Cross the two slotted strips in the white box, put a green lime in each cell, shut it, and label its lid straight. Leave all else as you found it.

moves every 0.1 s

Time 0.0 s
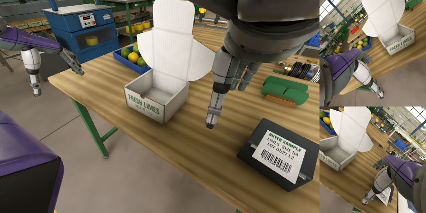C543 R524538294500600500552500586096t515488623i521606624m504606625r487607622e581492244 L431549327500600500449500414096t515512623i521394624m504394625r487393622e380551267 E531542

hold
B502502501
B507508505
B514517509
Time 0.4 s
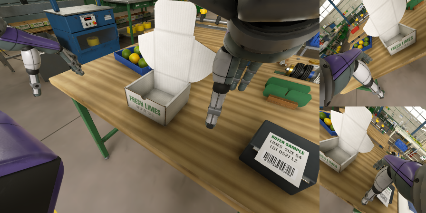C543 R524538294500600500552500586096t515488623i521606624m504606625r487607622e581492245 L431549327500600500449500414096t515512623i521394624m504394625r487393622e380551268 E531542

B520525513
B524530516
B526533518
B526532518
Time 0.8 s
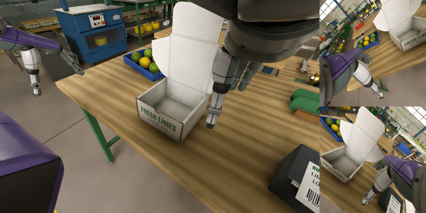C543 R524538294500600500552500586096t515488623i521606624m504606625r487607622e582492241 L431549327500600500449500414096t515512623i521394624m504394625r487393622e381551266 E531542

B524529516
B519524513
B514518510
B507509505
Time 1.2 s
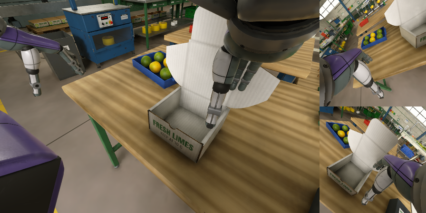C543 R524539294500600500552500586096t515488623i521606624m504606625r487607622e582492243 L431550327500600500449500414096t515512623i521394624m504394625r487393622e381551266 E531542

hold
hold
hold
hold
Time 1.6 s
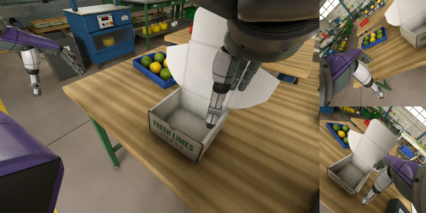C543 R524538294500600500552500586096t515488623i521606624m504606625r487607622e581492244 L431549327500600500449500414096t515512623i521394624m504394625r487393622e380551268 E531542

hold
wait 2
E490500
E466499
E432498
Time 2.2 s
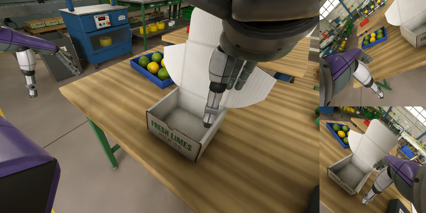C543 R521538295500600500548500588096t515488623i521606624m504606625r487607622e581492247 L427549325500600500452500412096t515512623i521394624m504394625r487393622e378551263 E528542

E400496
E381496
E379496
E394496
